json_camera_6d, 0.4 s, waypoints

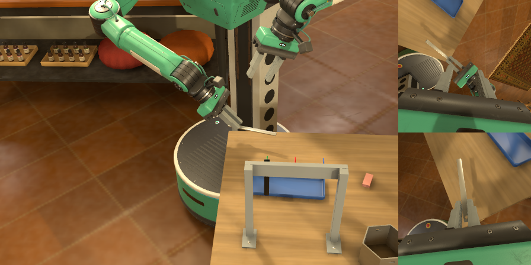R 112 -27 1456, 71 65 25, -40 67 -62, 11. L 159 -152 1265, -37 74 56, -90 -13 -43, 46. Camera 986, -8 -76 -64
{"right": {"position": [0.112, -0.027, 1.456], "rotation": [0.574, -0.343, -0.744, -0.401, 0.674, -0.620], "gripper": 0.011}, "left": {"position": [0.159, -0.152, 1.265], "rotation": [0.247, 0.656, -0.713, -0.896, -0.126, -0.426], "gripper": 0.046}}

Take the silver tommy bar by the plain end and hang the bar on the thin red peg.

{"right": {"position": [0.098, -0.054, 1.437], "rotation": [0.217, -0.143, -0.966, -0.393, 0.893, -0.221], "gripper": 0.000}, "left": {"position": [0.159, -0.152, 1.266], "rotation": [0.247, 0.655, -0.715, -0.896, -0.126, -0.426], "gripper": 0.046}}
